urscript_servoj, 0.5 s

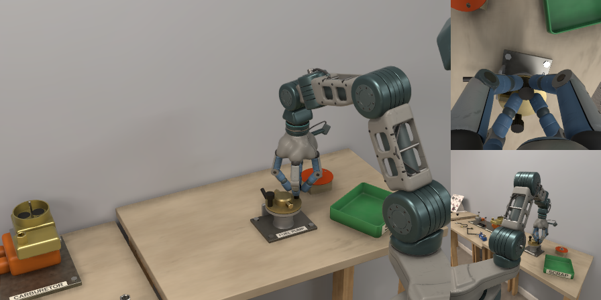R joints 39 -28 21 96 -1 63 -135, 591 -181 113, 0 0 -100, -56 83 0, 21, tips 0 -19 157, 20 0 158, 0 21 157, -21 0 157. Torso joints 590. Base. Camera -461 1125 1142, 62 -62 -48, -72 -69 -4
servoj([0.6835, -0.4893, 0.3588, 1.6774, -0.0103, 1.0987, -2.3533])
rq_move(221)
set_thumb([0.000, -0.019, 0.157])
set_index([0.020, 0.000, 0.158])
set_middle([0.000, 0.021, 0.157])
set_ring([-0.021, 0.000, 0.157])
set_torso([0.590])
set_base([0.000, 0.000, 0.0000])

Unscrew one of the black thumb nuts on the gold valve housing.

servoj([0.5843, -0.3587, 0.3334, 1.7153, 0.0029, 1.0868, -1.3644])
rq_move(201)
set_thumb([0.000, -0.027, 0.157])
set_index([0.028, 0.000, 0.157])
set_middle([0.000, 0.026, 0.157])
set_ring([-0.027, 0.000, 0.157])
set_base([0.000, 0.000, 0.0001])
